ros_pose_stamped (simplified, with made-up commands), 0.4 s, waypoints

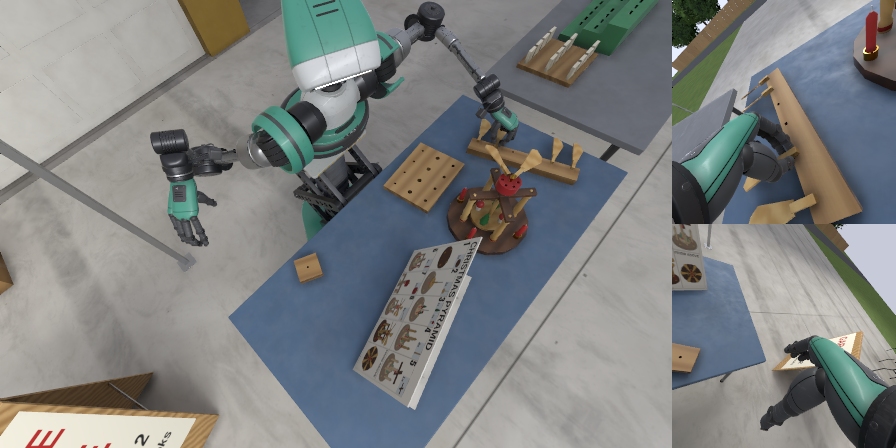R 111 -508 1075, 0 0 -100, 67 -74 0, 96, tips 15 -12 123, 21 106 124, 4 106 125, -13 107 122, -28 104 102. L 459 436 802, 2 -5 -100, -96 -29 0, 5, tips 15 -36 124, 24 -57 125, 6 -57 125, -10 -40 61, -21 -39 56. Base. Camera 686 -471 1744, -41 24 -88, 70 70 -13
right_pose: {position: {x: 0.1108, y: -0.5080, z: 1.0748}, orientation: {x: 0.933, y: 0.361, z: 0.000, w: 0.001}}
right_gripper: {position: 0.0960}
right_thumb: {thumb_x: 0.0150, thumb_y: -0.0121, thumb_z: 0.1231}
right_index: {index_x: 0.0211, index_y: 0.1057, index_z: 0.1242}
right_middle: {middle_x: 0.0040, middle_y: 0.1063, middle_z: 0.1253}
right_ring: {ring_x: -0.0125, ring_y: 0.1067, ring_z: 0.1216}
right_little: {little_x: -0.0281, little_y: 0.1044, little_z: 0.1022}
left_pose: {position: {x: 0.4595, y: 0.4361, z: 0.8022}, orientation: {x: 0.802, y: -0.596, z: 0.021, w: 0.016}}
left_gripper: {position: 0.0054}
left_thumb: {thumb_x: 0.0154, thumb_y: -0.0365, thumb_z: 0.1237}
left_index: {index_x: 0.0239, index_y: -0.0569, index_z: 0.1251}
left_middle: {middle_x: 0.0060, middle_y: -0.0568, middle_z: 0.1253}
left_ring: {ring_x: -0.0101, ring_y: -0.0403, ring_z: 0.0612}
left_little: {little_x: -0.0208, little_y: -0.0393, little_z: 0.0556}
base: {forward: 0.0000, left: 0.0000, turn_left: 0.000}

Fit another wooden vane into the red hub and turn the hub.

right_thumb: {thumb_x: 0.0149, thumb_y: -0.0120, thumb_z: 0.1231}
right_index: {index_x: 0.0211, index_y: 0.1056, index_z: 0.1243}
right_ring: {ring_x: -0.0126, ring_y: 0.1067, ring_z: 0.1216}
left_pose: {position: {x: 0.4594, y: 0.4360, z: 0.8201}, orientation: {x: 0.800, y: -0.600, z: 0.021, w: 0.016}}
left_gripper: {position: 0.0000}
left_thumb: {thumb_x: 0.0164, thumb_y: -0.0493, thumb_z: 0.1192}
left_index: {index_x: 0.0227, index_y: -0.0510, index_z: 0.1231}
left_middle: {middle_x: 0.0055, middle_y: -0.0500, middle_z: 0.1223}
left_ring: {ring_x: -0.0100, ring_y: -0.0414, ring_z: 0.0573}
left_little: {little_x: -0.0208, little_y: -0.0398, little_z: 0.0527}
base: {forward: 0.0000, left: 0.0001, turn_left: 0.000}
